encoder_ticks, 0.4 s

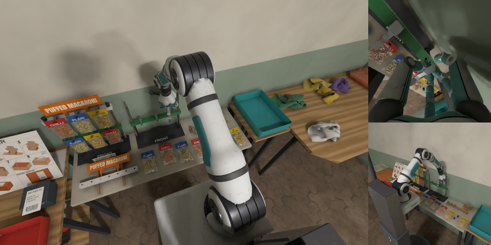R joints -4 48 85 -13 39 103, 711 9 246, 15 -13 -98, 0 -99 14, 11, tips 0 -16 145, 29 -10 150, 6 11 144, -6 11 144, -89 -29 145. Torso joints 788. Base. Camera 14 162 1007, 57 -20 -79, -33 -94 0
2004,2598,3012,1898,2493,3221,11,0,-16,145,29,-10,150,6,11,144,-6,11,144,-89,-29,145,788,0,0,2048

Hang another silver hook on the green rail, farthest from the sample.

2002,2619,3009,1890,2479,3239,32,0,26,105,30,-10,150,-8,-21,116,8,-22,114,-90,-29,145,788,0,0,2048
